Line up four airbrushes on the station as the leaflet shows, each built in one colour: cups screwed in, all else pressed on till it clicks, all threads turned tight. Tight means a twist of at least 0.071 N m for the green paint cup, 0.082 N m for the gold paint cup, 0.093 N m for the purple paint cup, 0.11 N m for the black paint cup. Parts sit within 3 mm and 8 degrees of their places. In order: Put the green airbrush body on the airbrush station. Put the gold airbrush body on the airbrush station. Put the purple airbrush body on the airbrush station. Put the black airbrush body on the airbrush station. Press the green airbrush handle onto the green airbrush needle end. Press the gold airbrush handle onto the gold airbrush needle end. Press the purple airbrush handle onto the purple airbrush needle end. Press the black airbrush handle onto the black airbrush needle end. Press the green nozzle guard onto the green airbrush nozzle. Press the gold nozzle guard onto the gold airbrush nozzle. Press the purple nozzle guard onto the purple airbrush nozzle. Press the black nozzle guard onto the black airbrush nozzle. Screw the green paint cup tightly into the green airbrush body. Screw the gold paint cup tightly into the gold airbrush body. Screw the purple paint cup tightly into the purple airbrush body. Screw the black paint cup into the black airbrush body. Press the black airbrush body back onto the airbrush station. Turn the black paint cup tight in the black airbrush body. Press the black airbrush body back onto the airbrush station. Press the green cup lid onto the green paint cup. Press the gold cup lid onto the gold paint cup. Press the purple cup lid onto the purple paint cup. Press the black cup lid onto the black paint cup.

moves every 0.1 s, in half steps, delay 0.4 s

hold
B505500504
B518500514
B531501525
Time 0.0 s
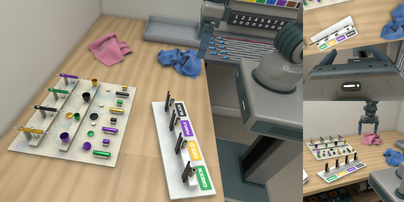C544 R541568380500600501520499598110e618470397

B535501529
B526501521
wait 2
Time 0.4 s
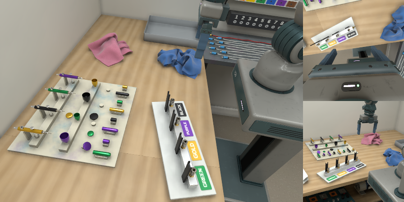C544 R538568379500600501518499598110e615470397

hold
hold
hold
hold
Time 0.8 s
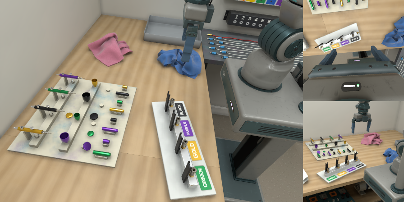C544 R529568375501600501513499599110e605470397

hold
R500508500e500508500
R500522500e500522500
R500538500e498536500
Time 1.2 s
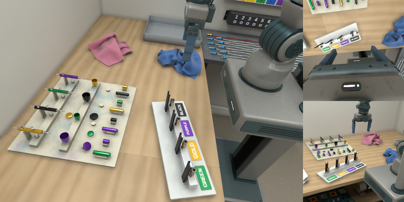C544 R530568376500600501513499599110e605470397

R500550500e496542499
R500552500e496544499
R500546500e498544500
R500544500e500544500
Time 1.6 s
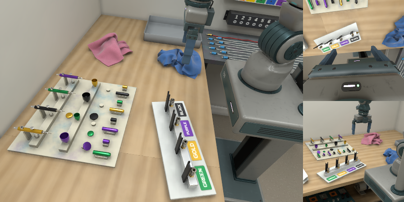C544 R530571376500600501513499599110e605472397

R500540500e502544500
R500532502e506544501
Re506528501
hold
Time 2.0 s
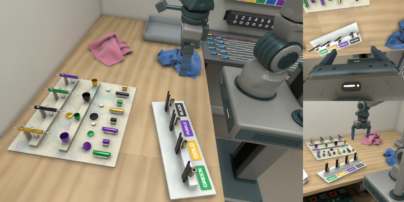C544 R530582375501600501513499599110e604481397

hold
hold
hold
R482506499500500502460
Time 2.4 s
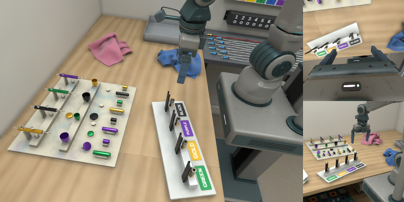C544 R530587376500600501513499599110e605489397

R460512499499500504460
R431520503501500506460
R410524503501500508460
R396528503501500508463
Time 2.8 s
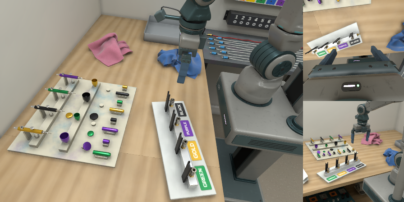C544 R530587376500600501513499599110e605489397

R390532502500500510500
R388532504502500511500
R386530503502500512500
R386530501500500512500
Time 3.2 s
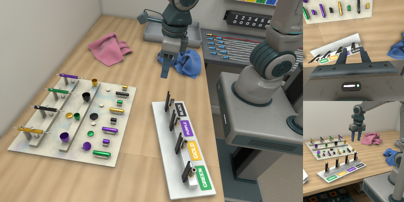C544 R515591376496600501513500599032e594491395

R388530502500498512500
R388530504500498510500e422548483
R386530503500500510500e422552483
R386530501502500512500
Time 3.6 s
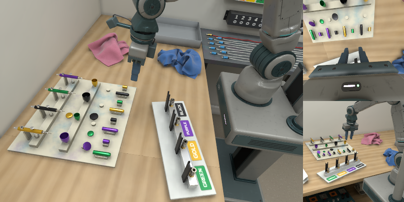C544 R491597377489599502513500599032e575497393

R386530503502500512500
R388530502500500512500
R388530502500500512500
R392528500500498512500
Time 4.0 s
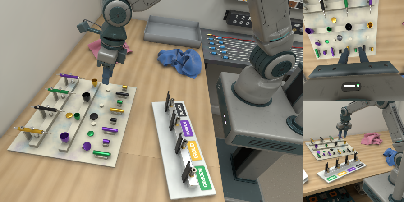C544 R468604378483599502513500599032e558507391

R400526502500498510500
R421520501501500508500
R443514501501500506500
R472506499
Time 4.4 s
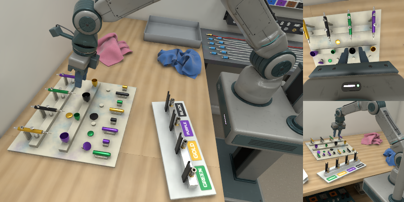C544 R445610379476597503512500599032e543521389

R490502500
hold
hold
R500508500
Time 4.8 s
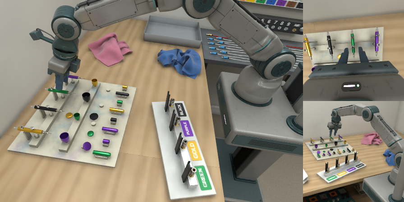C544 R431614379472596503512500599032e532535389

R498516500
R498526500
R498532500500502500500
R498532500
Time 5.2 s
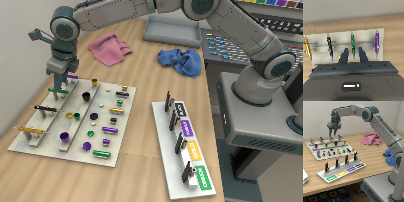C544 R430614380471596503512500599032e531537389

R498528500
R500520500
R502512500
hold
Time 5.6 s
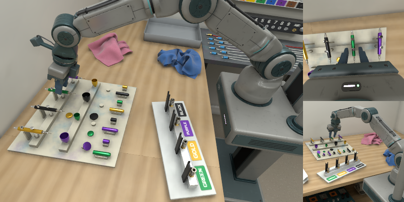C544 R429620379471596504513500599032e530539388

hold
R500498500500500500468
hold
hold
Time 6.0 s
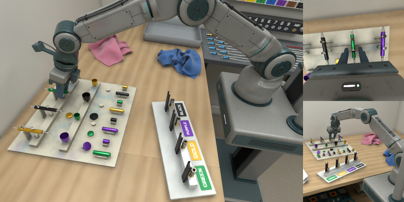C544 R429624379471596504513500599032e529541388

hold
hold
hold
R500494500
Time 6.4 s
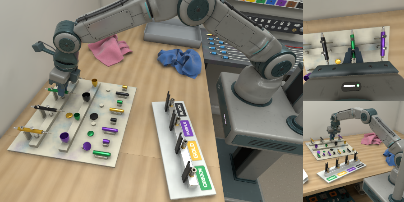C544 R429624379471596504513500599010e529541388

R500484500
R500464500
R504446499
R507422495
R511404494500498500500
R516392490
R520394489
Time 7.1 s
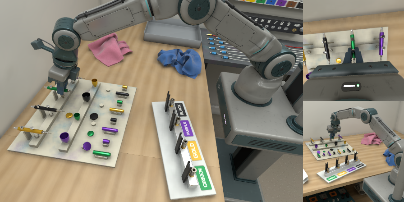C544 R429620379471596504513500599010e530539388

R532408479500498500500
R548428469500496500500
R568456456500496500500
R583478449500494500500
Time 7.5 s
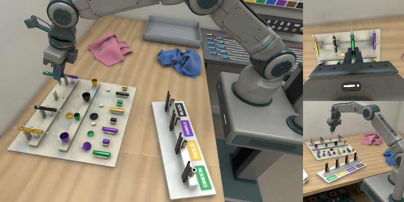C544 R431602378471596504512500599010e535532388

R595494443500494498500
R599496441500494498500
R599498439500494500500
R599500439500492500500
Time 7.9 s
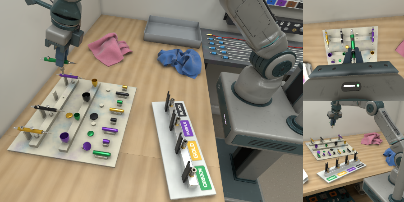C544 R439587373470595503510500599010e544520386

R599500439500492498500
R599500439500494498500
R600498437498494498500
R600498437498494500500
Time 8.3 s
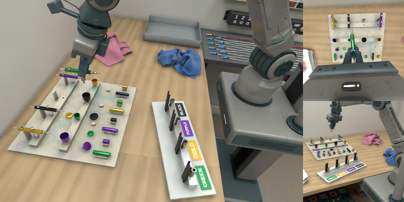C544 R460586359470595502505500600010e559507383

R599500439500494500500
R599500439500494500500
R599498439500492498500
R599498439500492498500
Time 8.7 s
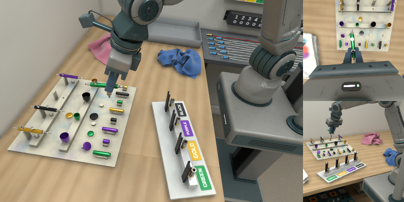C544 R481586346470596500500500600010e573500381

R599500439500494500500
R599500439500494500500
R599502441500492498500
R595508443500494498500
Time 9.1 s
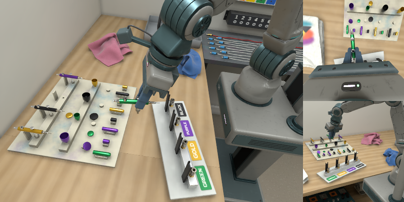C544 R498586335470595499496500600010e585495380

R581526451500494500500
R566548458
R547572471498496500500
R532584481
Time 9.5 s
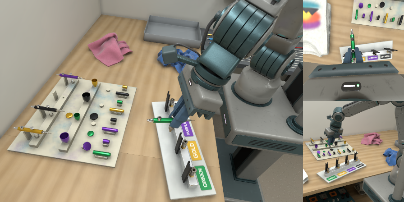C544 R521586320470595497491500600010e593493380

R520574489
R511554494
R507528497
hold
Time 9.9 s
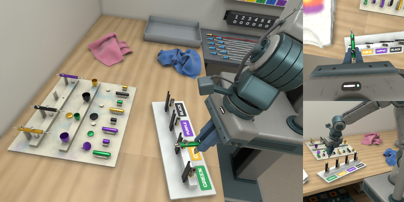C544 R535595311470595496487500599010e594494376

hold
hold
R496502501
R496506501502500498500
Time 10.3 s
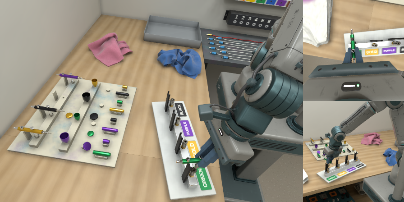C544 R538607309471595496487500599010e591496370

R496510501
R498512500
R500512500
R502514500
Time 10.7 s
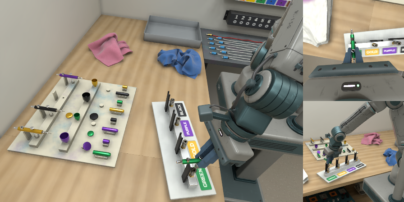C544 R538607309471595496487501599010e591496370

R500514500
R500516500
R500514500
R502516500
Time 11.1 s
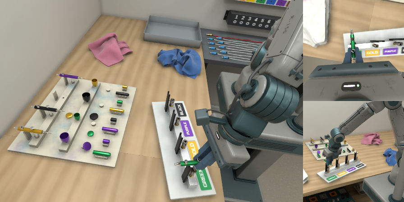C544 R537610309471596496487500599010e590497369

R500520500
R500520500
R500514500
R500508500
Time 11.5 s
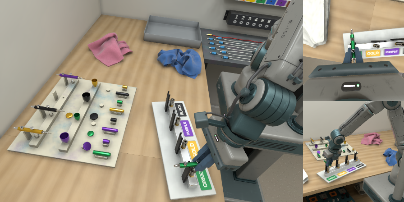C544 R538612309471596496487500599010e589497367

R500502500
R502496500
R502494500
R502494500500498500500
hold
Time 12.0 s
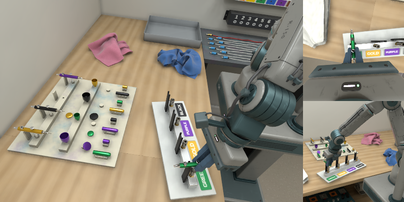C544 R537612309470595496487500599010e589498367

hold
R500498500500500500500
hold
hold
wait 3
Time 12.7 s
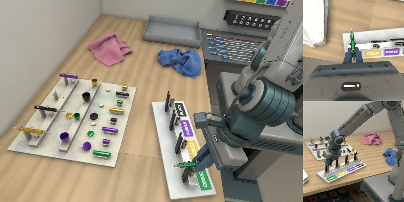C544 R537612309471596496487500599010e589498368

hold
hold
R500500500500500500513
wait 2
R500492502
R500480502
R489464502
R475456506500502502508
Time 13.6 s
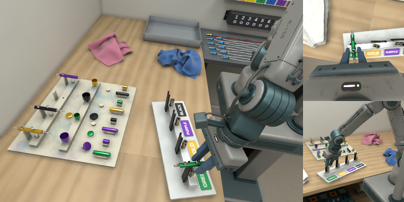C544 R537612309471596496487500599023e589498367

R449458512
R422468518499504504500
R401482520501506504500
R391494522501508506500
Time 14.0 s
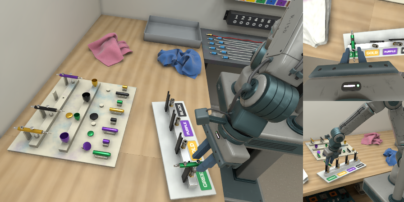C544 R537608310471596496487500599023e590497370

R389498524501508506500
R386500526501508506500
R386498526499508506500
R387500524499508506500
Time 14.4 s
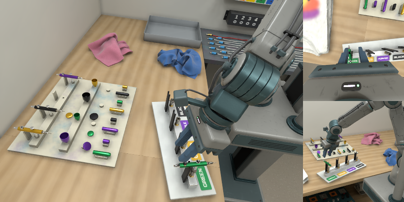C544 R522601313469595497490499599031e586497372

R387498524501508508500
R387500524501506508500
R387500524499506508500
R386500526499508506500
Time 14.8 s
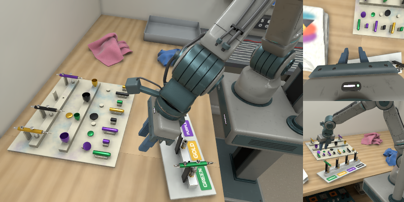C544 R499601318465594500495499600031e576502369

R387498524499508506500
R389498524499506508500
R389498524499506508500
R387500524501506508500
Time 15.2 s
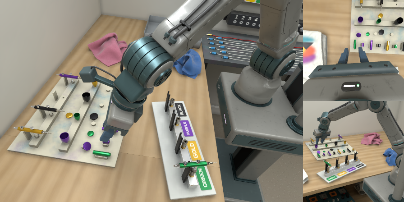C544 R476601324461592502501499600031e564509368

R389504522501508506500
R395512521499506506500
R410526520499506506500
R428546517499504506500
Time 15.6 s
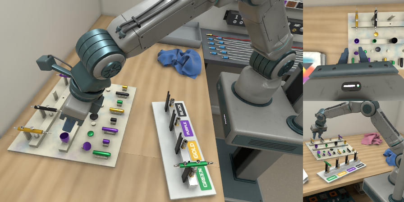C544 R452601329458590503506499600031e551520367

R452554508
R471550505499502504500
R485532504
R494514501
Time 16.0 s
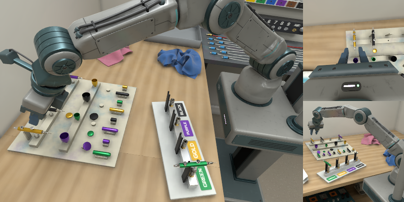C544 R431603334455589506511499599031e537538366

hold
hold
R500500500
R500508500
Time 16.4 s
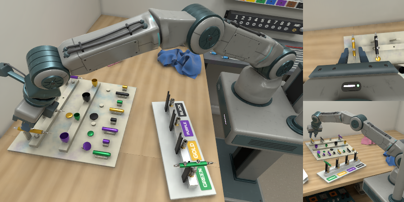C544 R424613336453588506513500599031e532549366

R500516502
R500528502
R500534502
R500534500
R500528500
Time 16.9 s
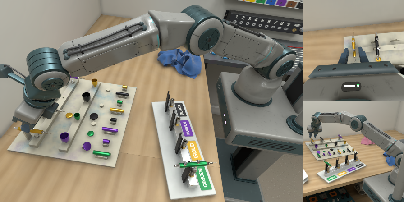C544 R423614336453588506513500599031e531550366

R500518500
R500510500
R500504500
hold
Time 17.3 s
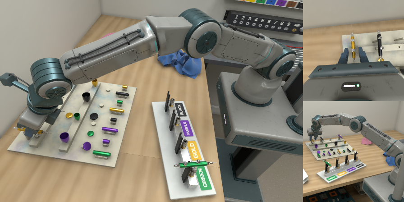C544 R423621336453588506513500599031e531552365

R500500500500500498468
R500500500
hold
hold
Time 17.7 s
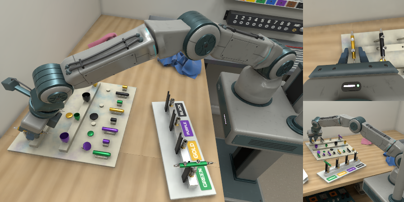C544 R423623336453588506513500599031e530553365

hold
hold
hold
hold
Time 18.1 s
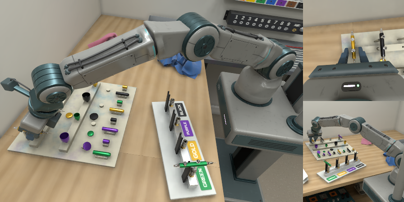C544 R423623336453588506513499599031e530554365

hold
hold
R500494500
R502484500
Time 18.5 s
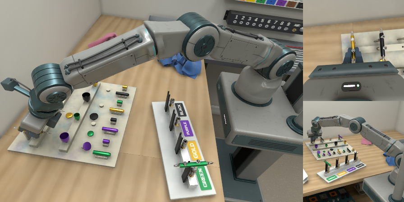C544 R423623336453588506513499599010e530554365

R502466500
R504446501
R506424501
R510406502
R514394500
R518392499500498500500
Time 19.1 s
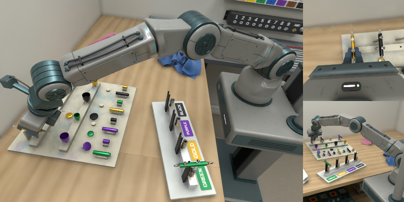C544 R423620336453588506513499599010e530552365

R531404499
R547424500500496500500
R571450500500496500500
R591472499500494500500
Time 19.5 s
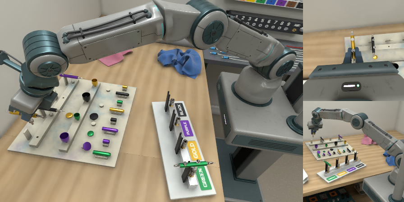C544 R425605336453588506513499599010e533545366

R606490497500492500500
R612498498500492498500e581412526
R614500499500492498500e579426525
R614500499500494498500e579436523
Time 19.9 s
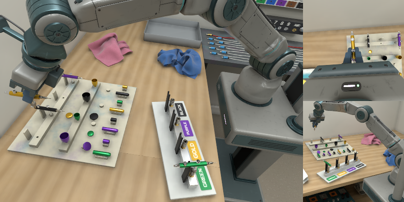C544 R434586336453588505510500600010e542529368

R614500497500494498500
R614500497500492498500
R614500499500492498500
R614498499500492500500
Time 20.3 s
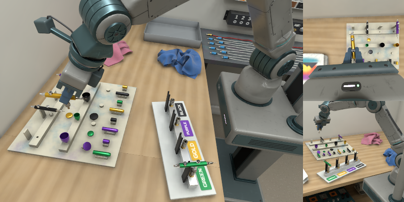C544 R457585335452588502504500600010e560510373

R612498496500492500500
R612500496500492498500
R612500496500492498500
R614500499500492498500
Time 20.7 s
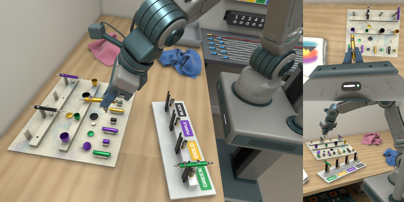C544 R481585334453588500499500600010e576499377

R612502498500494500500
R606508497502494500500
R590528497502494498500
R571550498500496498500
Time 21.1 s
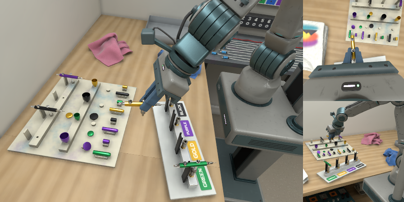C544 R504585332453588497493500600010e592492383

R549572498500496500500
R533584499
R520574499
R512554500
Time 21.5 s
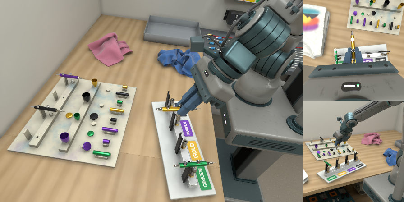C544 R523586332452588495489499599010e604490389

R506526501
R502510500
R500500500
hold
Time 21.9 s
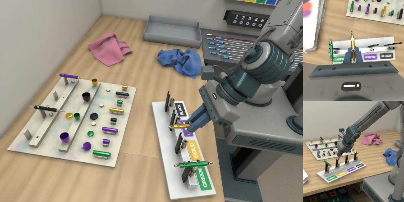C544 R533601331452588495486499599010e600491385

hold
hold
R500506500
R500512500
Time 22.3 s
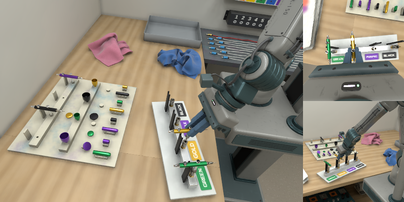C544 R534606331452588494486499599010e599491383

R500518500
R500520500
R500518500
R500518500
R500516502
